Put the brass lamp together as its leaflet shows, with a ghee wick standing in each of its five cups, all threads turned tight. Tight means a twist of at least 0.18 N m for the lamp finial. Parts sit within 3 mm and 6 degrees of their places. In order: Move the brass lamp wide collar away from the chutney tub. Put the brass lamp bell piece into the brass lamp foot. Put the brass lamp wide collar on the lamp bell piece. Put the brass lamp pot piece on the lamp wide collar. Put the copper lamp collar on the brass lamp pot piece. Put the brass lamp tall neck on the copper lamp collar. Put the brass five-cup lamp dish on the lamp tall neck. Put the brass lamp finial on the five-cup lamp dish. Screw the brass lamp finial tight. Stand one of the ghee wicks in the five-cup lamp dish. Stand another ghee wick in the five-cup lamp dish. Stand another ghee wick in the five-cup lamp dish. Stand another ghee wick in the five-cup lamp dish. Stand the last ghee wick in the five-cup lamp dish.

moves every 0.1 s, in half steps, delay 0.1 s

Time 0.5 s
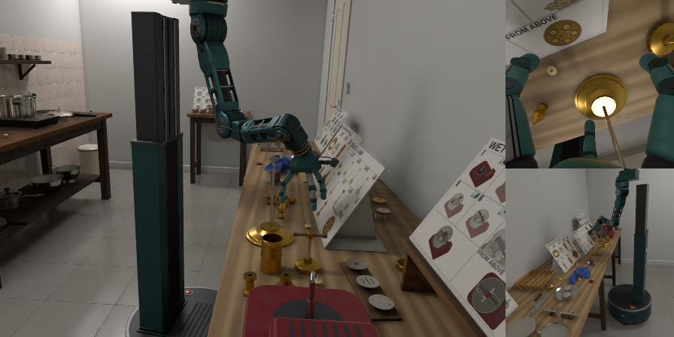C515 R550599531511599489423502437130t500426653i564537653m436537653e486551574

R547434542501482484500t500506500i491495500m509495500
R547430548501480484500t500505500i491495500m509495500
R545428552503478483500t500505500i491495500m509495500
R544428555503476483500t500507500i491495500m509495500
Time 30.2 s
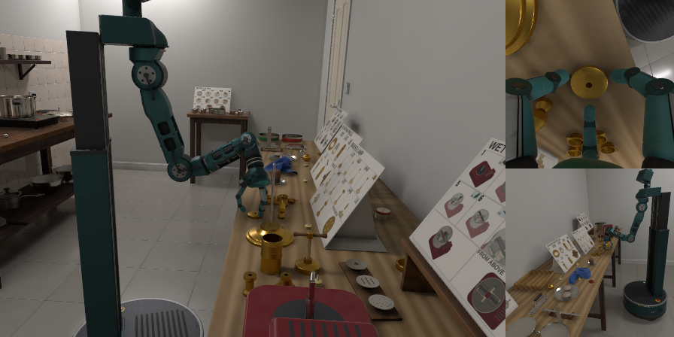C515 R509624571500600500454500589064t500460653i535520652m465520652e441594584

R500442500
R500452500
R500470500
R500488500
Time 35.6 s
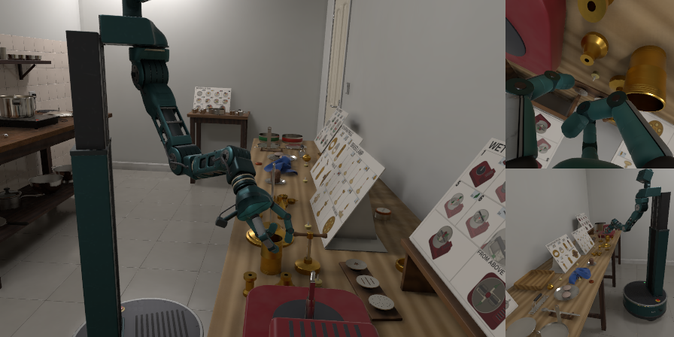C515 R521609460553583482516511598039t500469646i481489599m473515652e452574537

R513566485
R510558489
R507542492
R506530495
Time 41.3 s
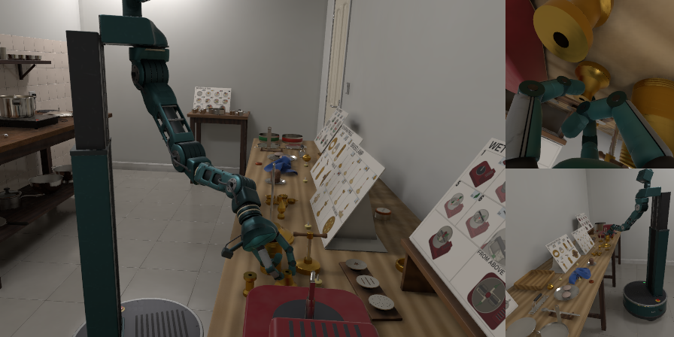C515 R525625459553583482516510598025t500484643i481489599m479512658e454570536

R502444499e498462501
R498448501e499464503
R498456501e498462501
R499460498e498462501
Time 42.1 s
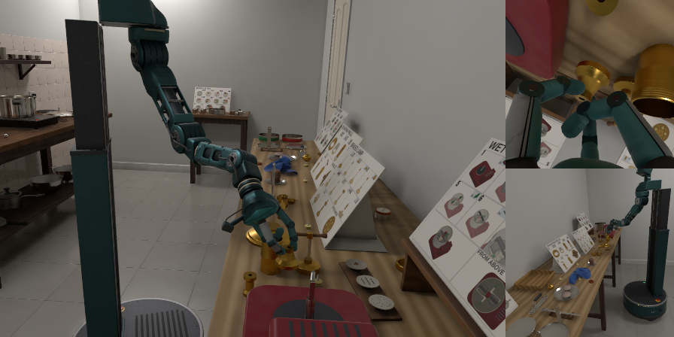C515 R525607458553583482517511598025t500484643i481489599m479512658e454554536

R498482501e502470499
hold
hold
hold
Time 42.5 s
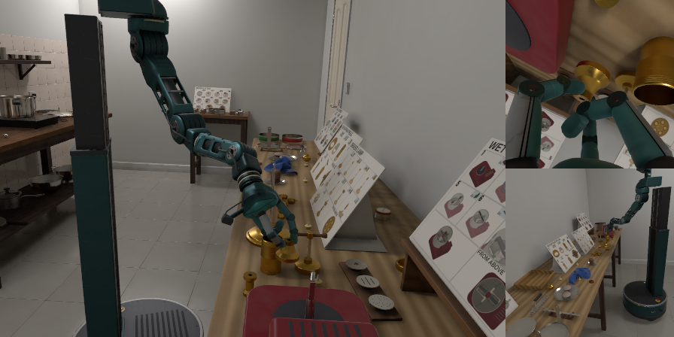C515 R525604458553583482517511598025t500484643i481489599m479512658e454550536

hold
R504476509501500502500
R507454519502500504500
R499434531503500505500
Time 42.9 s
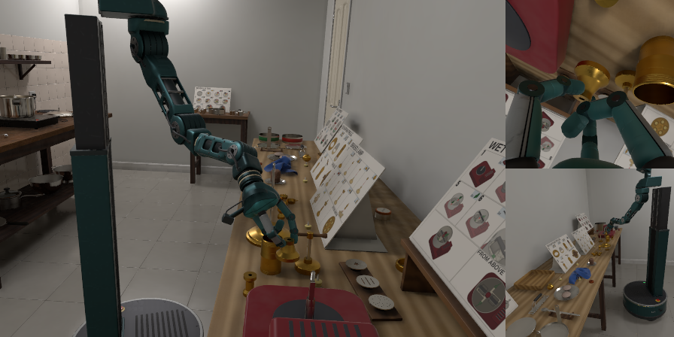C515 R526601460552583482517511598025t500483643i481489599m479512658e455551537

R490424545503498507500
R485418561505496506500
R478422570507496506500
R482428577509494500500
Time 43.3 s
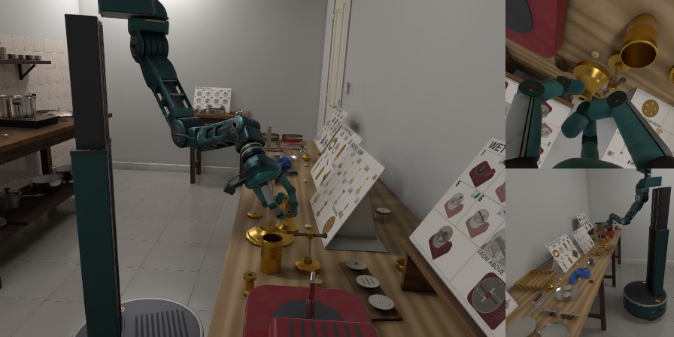C515 R523585470549586485515509598025t500483643i481489599m479512658e453555543

R487432584508490498500
R490438587508486498500
R496440588505484497500
R496442588503482496500
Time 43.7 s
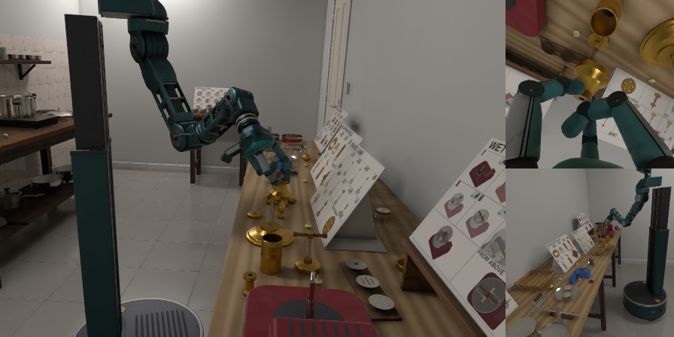C515 R521571489551586493508504600025t500483643i481489599m479512658e452559548

R496444593502480495500
R492448595500476496500
R490452596496474497500
R482460597494472496500
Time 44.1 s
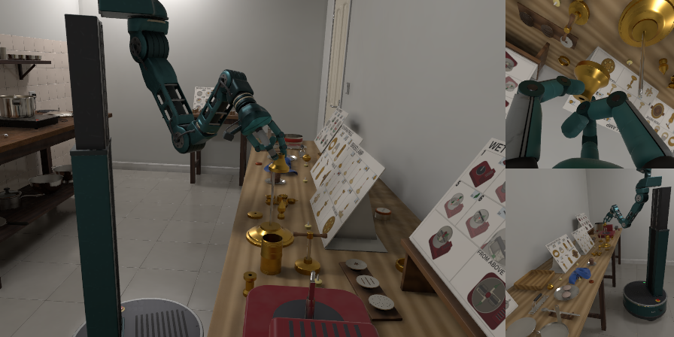C515 R519559509554584500492505600025t500483643i481489599m479512658e453561554

R473470597494470496500
R466482591494474496500
R464492582495478498500
R468500564497482499500
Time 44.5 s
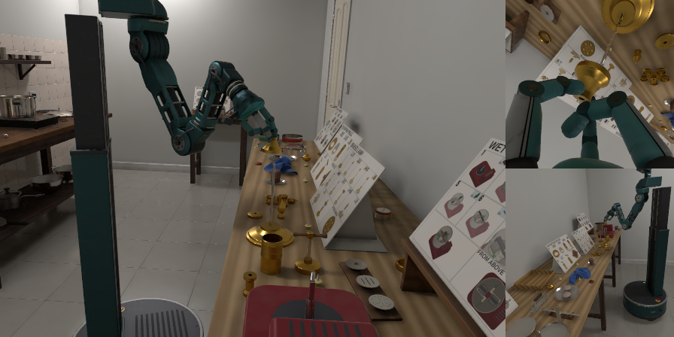C515 R514554530556583506473511596025t500483643i481489599m479512658e449566561

R476504542500486500500
R488504521
hold
hold
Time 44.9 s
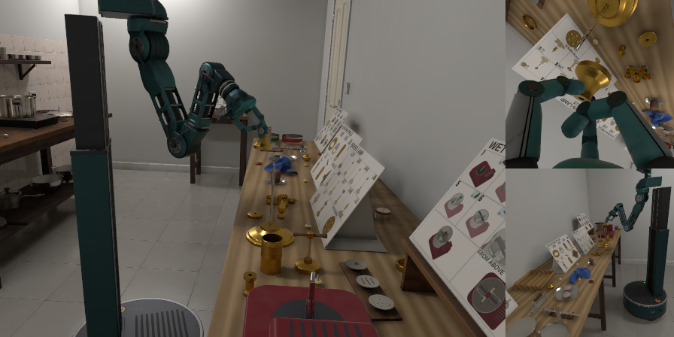C515 R509554538555583510466512593025t500483643i481489599m479512658e446567564

hold
R508498489
R518500478502500499500
R527500467504500498500
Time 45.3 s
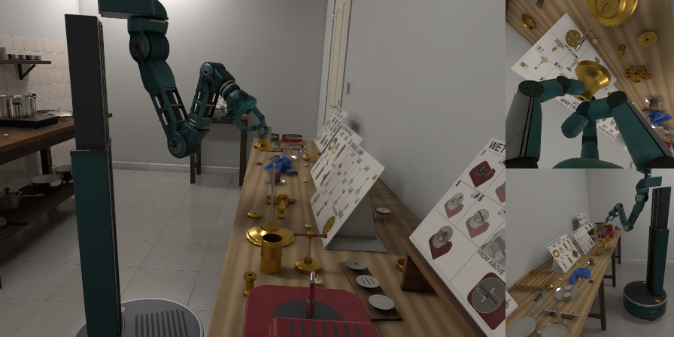C515 R511554536555583510466511593025t500483643i481489599m479512658e447567562

R530500461503500496500
R526500466503500496500
R518500478
R508498489
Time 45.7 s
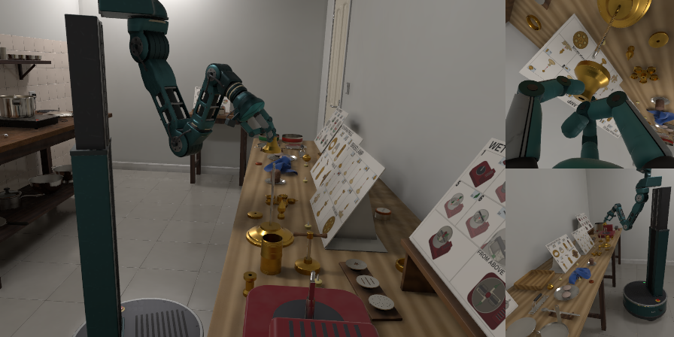C515 R517555529556582513466509593025t500483643i481489599m479512658e449565558

hold
R498498501
hold
R500502500
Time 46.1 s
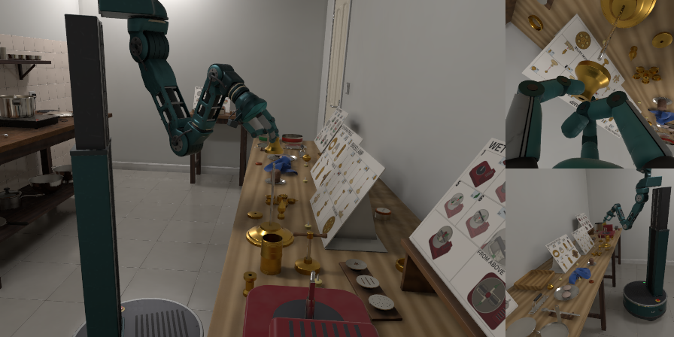C515 R517555528556582512466509593025t500483643i481489599m479512658e449565558

R500514500499500498500
R498528501498500496500
R497530504498500496500
R499524503
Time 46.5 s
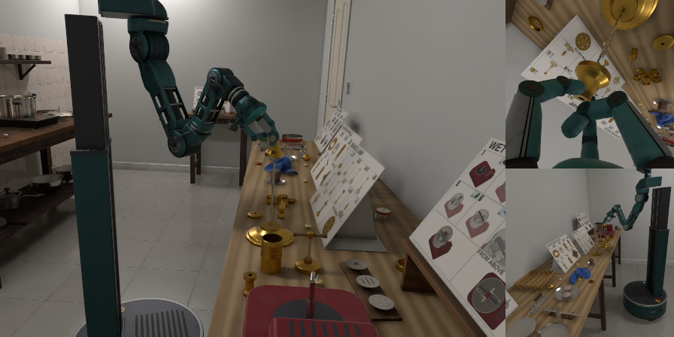C515 R518559528557581512466511593025t500483643i481489599m479512658e445567561

R500516500
R499514498
R499512498
R498512501
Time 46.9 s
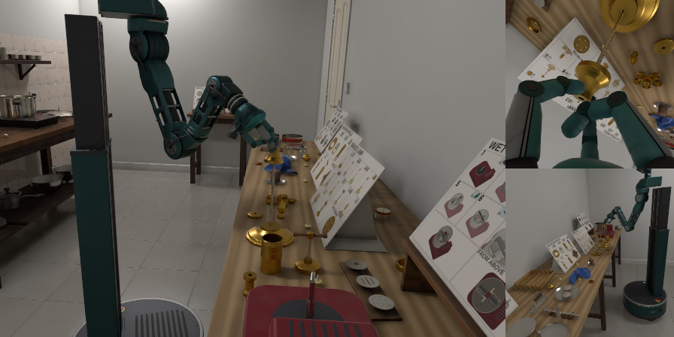C515 R518563528558581512466511593025t500483643i481489599m479512658e443568563

hold
hold
hold
R500498500
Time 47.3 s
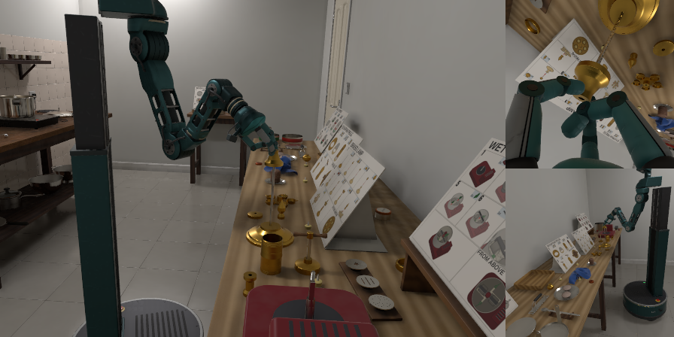C515 R517565528558581512466511593025t500483643i481489599m479512658e442569563

R500502500
R500518500
R498538501
R498552501
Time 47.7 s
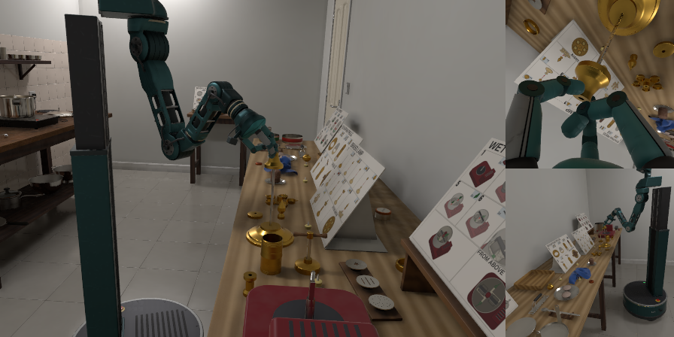C515 R518569528558581512466511593025t500483643i481489599m479512658e439570565

R498558501
R498560501
R498560501
R498560501
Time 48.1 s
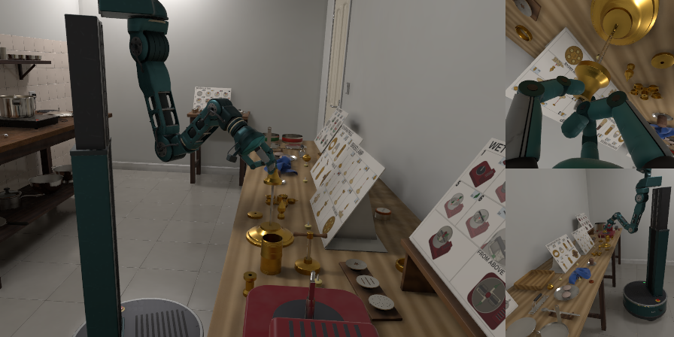C515 R518583528557581512466511593025t500483643i481489599m479512658e433573570

R500560500
R500560500
R498560501
R497560499499500498500
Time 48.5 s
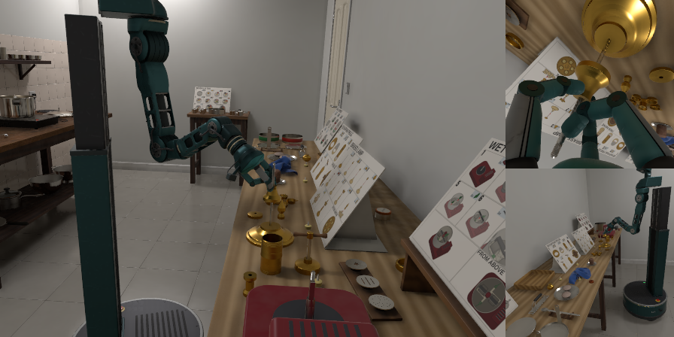C515 R518596528557581512466511593025t500483643i481489599m479512658e428574574

R497560499
R498554501
R498548501
R498538501
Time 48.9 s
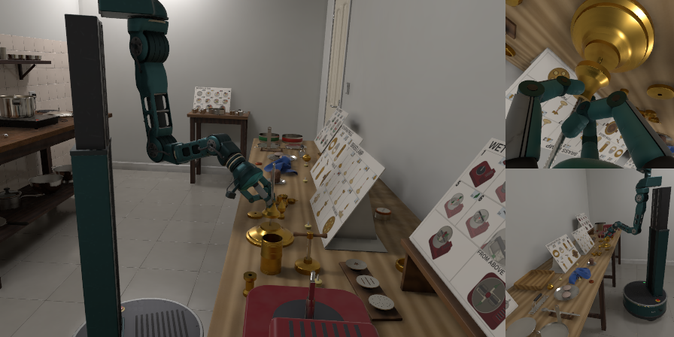C515 R518609528558581512466511593025t500483643i481489599m479512658e425575576

R500530500
R500524500
R498518501
R498508501
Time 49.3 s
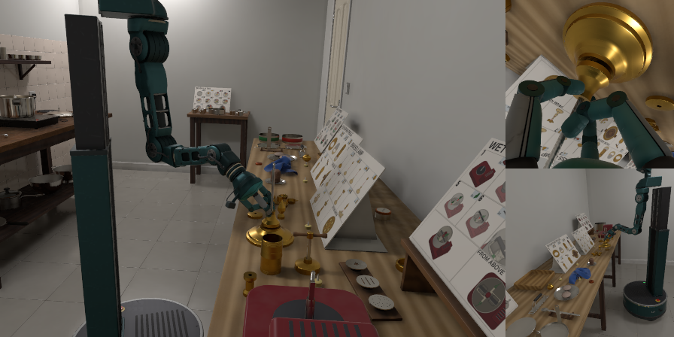C515 R518615528558581512466511593025t500483643i481489599m479512658e424575576

hold
hold
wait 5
Rt500485502m490506501
Rt500481506m493504499
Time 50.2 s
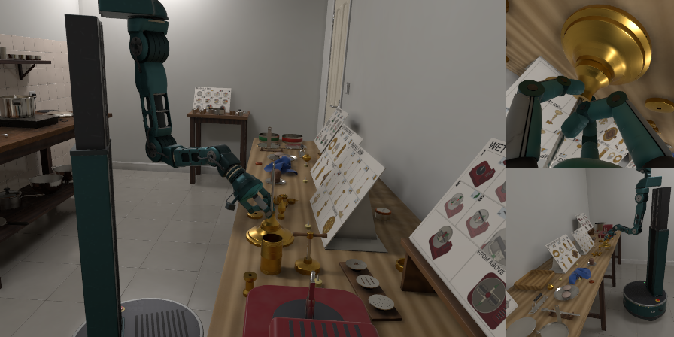C515 R518615528558581512466511593026t500482643i481489599m479512658e424575576

Rt500482505
Rt500482503m493504499
Rt500487500m493504498
Rt500492500m493504498
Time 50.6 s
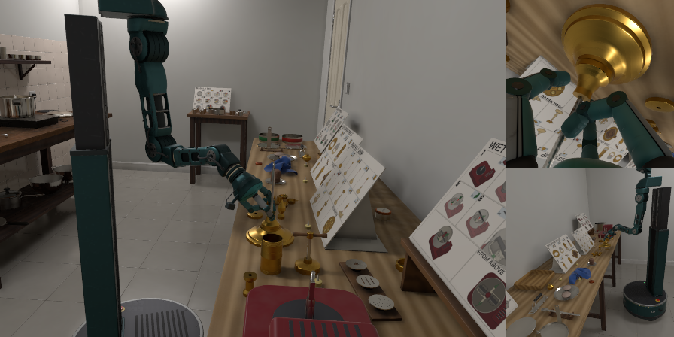C515 R517615528558581512466511593049t500457648i481489599m470517656e424575576

Rt500498500m493504498
Rt500501500m493504498
Rt500502499m495503498
hold
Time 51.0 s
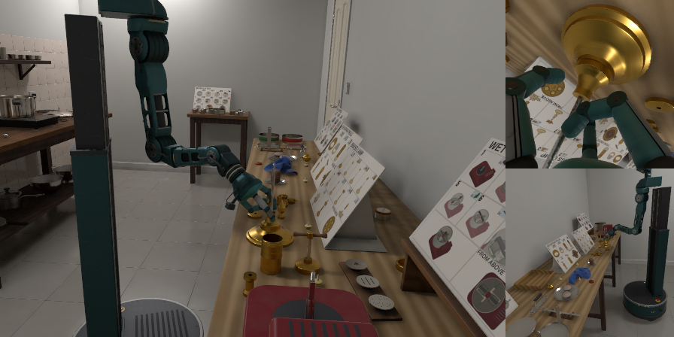C515 R517615528558581512466511593056t500456648i481489599m463522654e424575576

Rt500502499
Rt500501499
R497498499t500501499
R481490502
R466482507
R454476511
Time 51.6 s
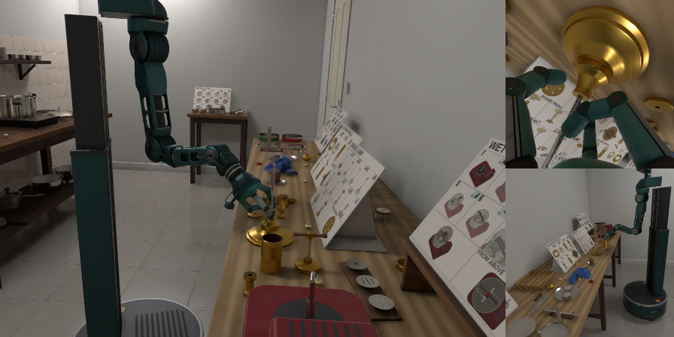C515 R515614529558581511466511593056t500458646i481489599m461522653e421575578

R448476516501500502500
R451484541503506505500
R457494567507512510500
R469500588506514513500
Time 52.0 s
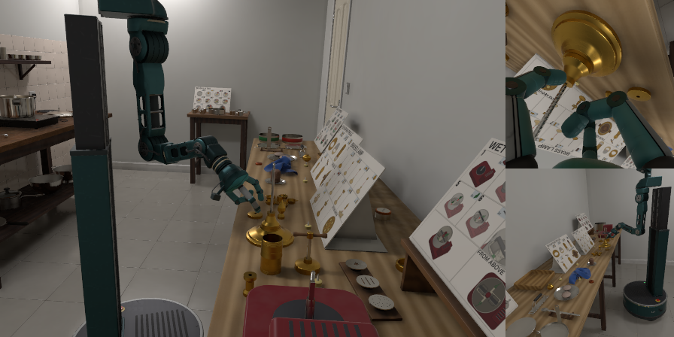C515 R504609536556582511469509595056t500458646i481489599m461522653e412576585

R478504597503516512500
R488506601498516510500
R496506599494516507500
R500510593492516506500
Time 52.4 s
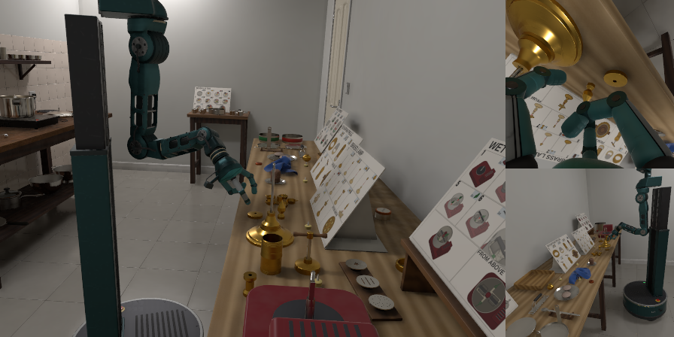C515 R500610557551586504480507598056t500458646i481489599m461522653e403575585

R500512584490512507500
R498514565491508504500
R494514543495504503500
R495510522498502501500
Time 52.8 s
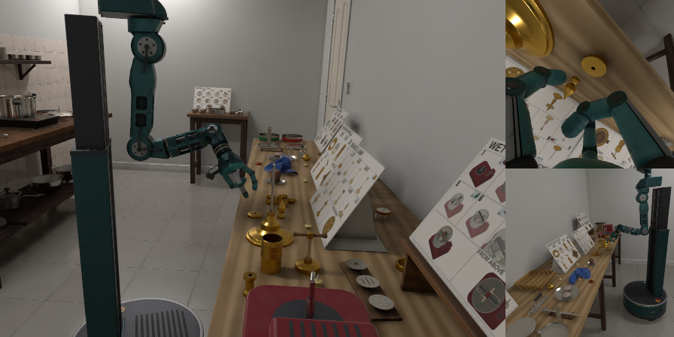C515 R499613572548588493489514598056t500458646i481489599m461522653e405575581

hold
R500500500
hold
hold
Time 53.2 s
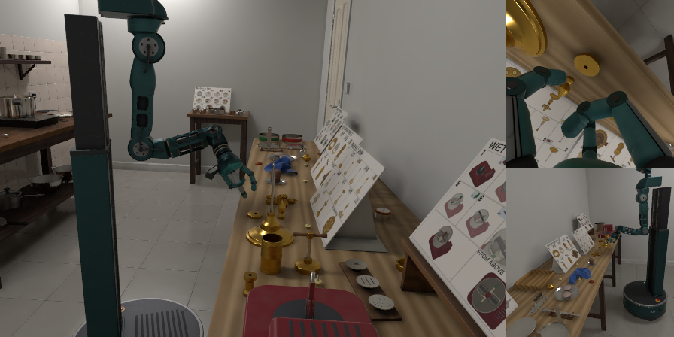C515 R498613574548588492489515598056t500458646i481489599m461522653e405575581

hold
R501502502
hold
hold
hold
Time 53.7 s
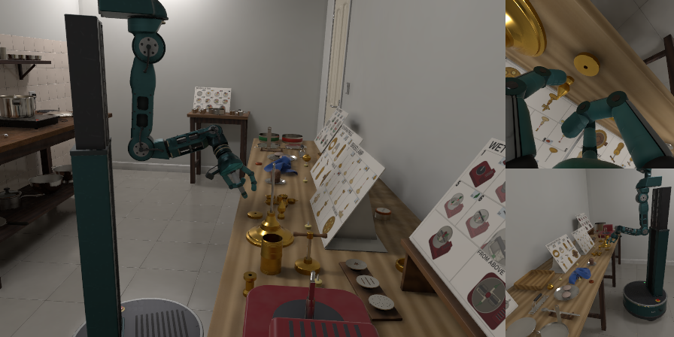C515 R498614574548588492489515598056t500458646i481489599m461522653e405575581

R506522499
R515544499
R521560497
R522566494498500501500
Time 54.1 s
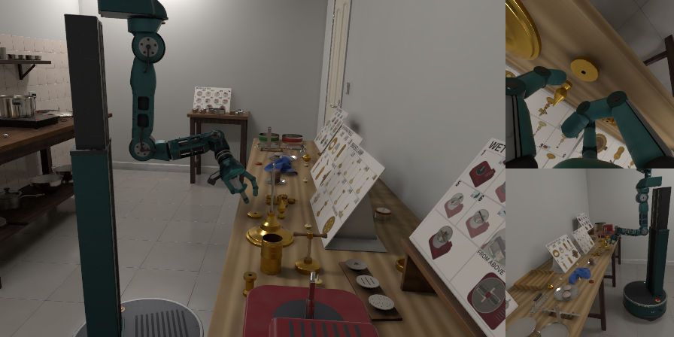C515 R501622574548588492489514598056t500458646i481489599m461522653e407576581

R517558494
R512542497
R508532498
R505524497
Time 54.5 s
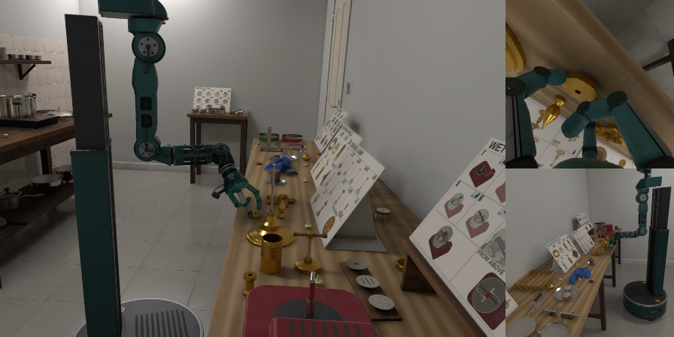C515 R504633573547588492489515598056t500458646i481489599m461522653e411576582

R504512498
Rt500501499
Rt500502498
hold
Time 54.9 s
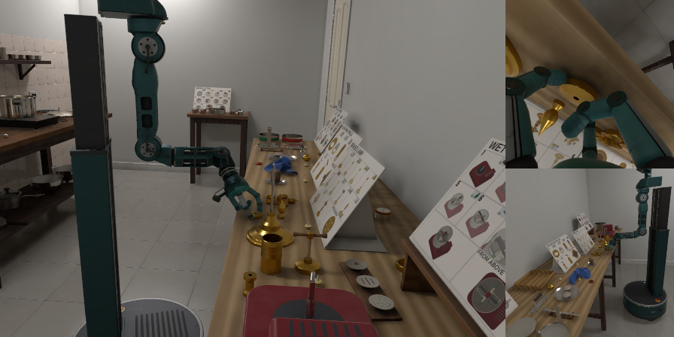C515 R505634572547588491489516598055t500458645i481489599m461522653e411576582

Rt500490502m509495500
Rt500503500m511494500
Rt500513497m511494500
Rt500517496m511493499
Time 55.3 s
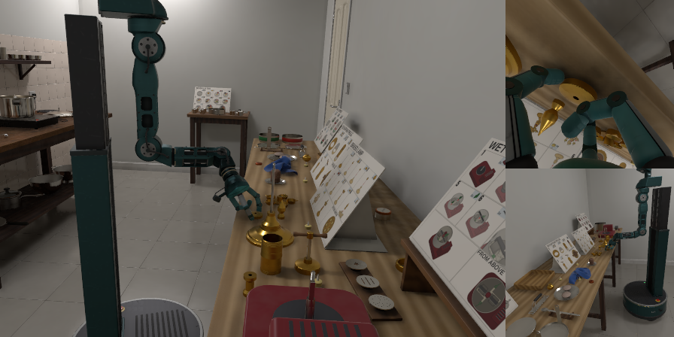C515 R505634573548588492489515598049t500461645i481489599m467519654e411576582

Rm512493498
Rt500506499m514492498
Rm515492497
Rm515493497
Rm515493497
Rm515493497
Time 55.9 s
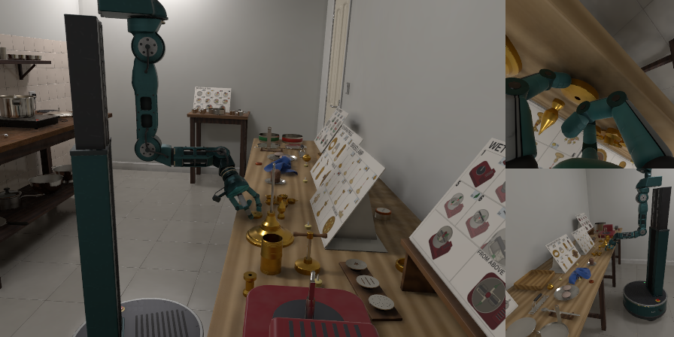C515 R505634573548587492489515598047t500464645i481489599m467519655e411576582

Rm515493497
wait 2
R502484499
R502460499
R502442499
R499432498
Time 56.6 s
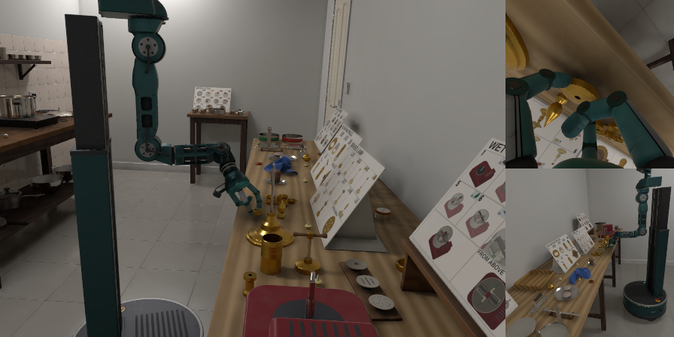C515 R505627573547588492489515598047t500464645i481489599m467519655e411576582

R504424494502502499500
R512416488503504501500
R518410478503504501500
R522406467505504502500
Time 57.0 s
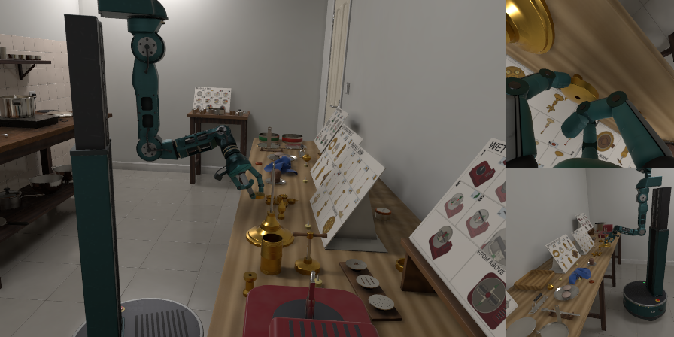C515 R507609570547588492491513599047t500464645i481489599m467519655e415576583

R523404460507504501500
R519404456507502501500
R513404452509498500500
R510404451511494499500
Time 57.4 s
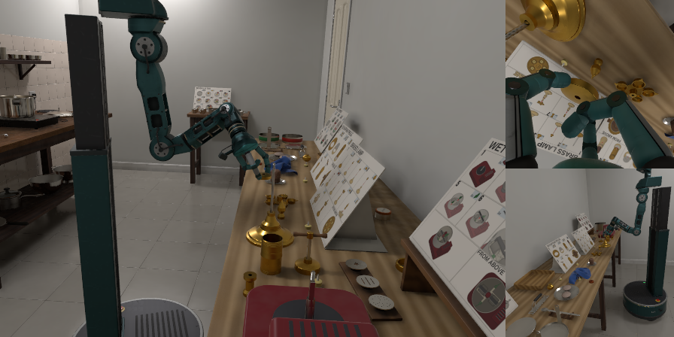C515 R511590562546589497492508599047t500464645i481489599m467519655e425575583

R506406448508488498500
R507410446503482496500
R509418436495478494500
R513432425487478491500
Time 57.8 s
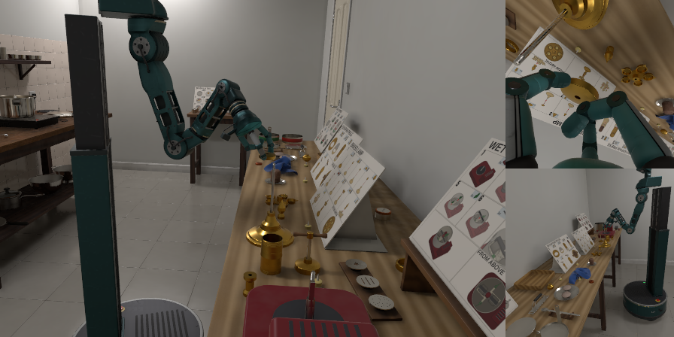C515 R513568548548588506479505598047t500464645i481489599m467519655e443571574

R517456419483482493500
R515482420484488499500
R512504437489494501500
R508516461496498502500
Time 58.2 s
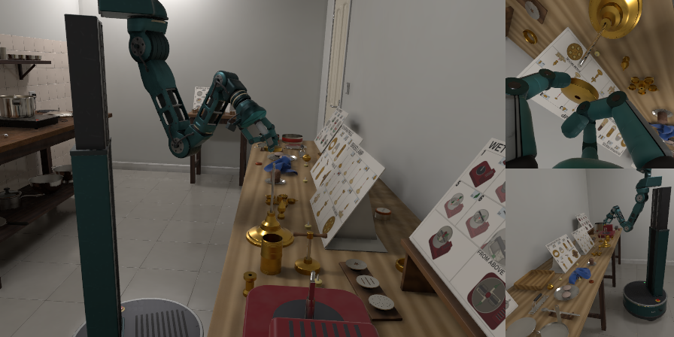C515 R516563531549587502469515594047t500464645i481489599m467519655e447568566

R503514483
hold
hold
hold
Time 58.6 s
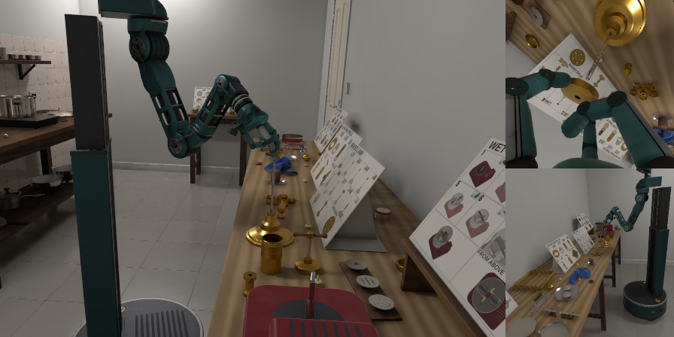C515 R517565529548588502469515594047t500464645i481489599m467519655e446568565

R500512500502500499500
R497524499504498498500
R497524499
R498518501
